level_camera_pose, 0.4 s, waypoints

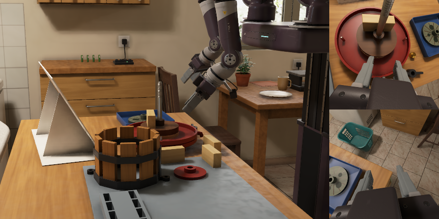R 110 302 1901, -51 72 46, 66 0 75, 54. L 85 328 1449, -60 77 21, 18 -12 98, 46. Base. Camera 465, 0 23 97, 100 -1 0
R527576725449572546566500575054 L521582612440577521518488598046 B500500500

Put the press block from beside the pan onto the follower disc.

L528586606458590514460468586046
